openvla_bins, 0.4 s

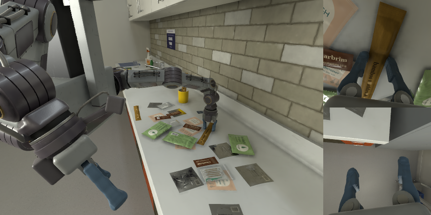R -82 121 267, 52 80 31, 52 0 -86, 72. L 264 111 962, 6 89 45, 86 18 -47, 31. Base. Camera 531, -4 -91 -42

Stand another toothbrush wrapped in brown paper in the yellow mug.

128 128 128 128 128 128 255 127 90 111 128 128 128 96 128 128 128
